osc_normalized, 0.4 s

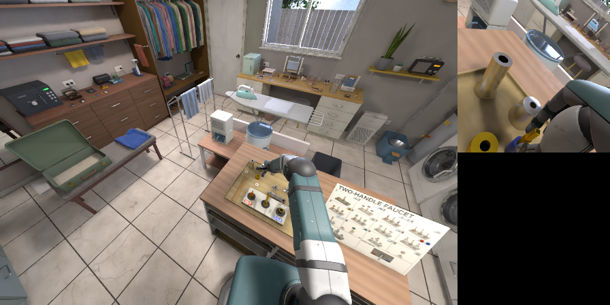R 730 173 61, -1 11 -99, 100 8 0, 6, tips 15 31 124, 15 61 125, 6 44 74. Base. Camera 17 199 941, 66 22 -71, 32 -95 0

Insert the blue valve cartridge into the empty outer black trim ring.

[0.000, 0.000, 0.000, 0.000, 0.000, 0.000, 0.99, 0.002, 0.015, 0.000, 0.002, -0.030, 0.001, 0.000, 0.000, 0.000, 0.000, 0.000, 0.000]
